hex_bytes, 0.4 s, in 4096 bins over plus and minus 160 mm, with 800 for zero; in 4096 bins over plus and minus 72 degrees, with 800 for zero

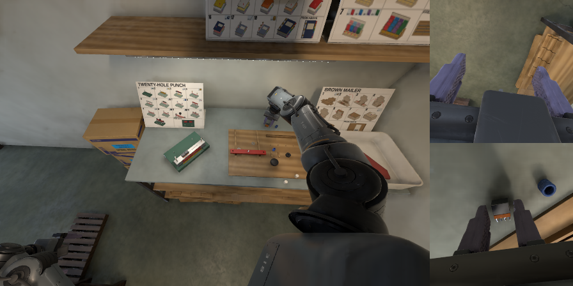R 377 786 659, 0 100 0, 84 0 -55, 34. L -537 663 -63, 0 100 0, 0 0 100, 94. Base. Camera 814, 0 85 53, 100 0 0

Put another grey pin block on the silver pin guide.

7FD7FF8A18047FA801A36800800800800800800000800800800
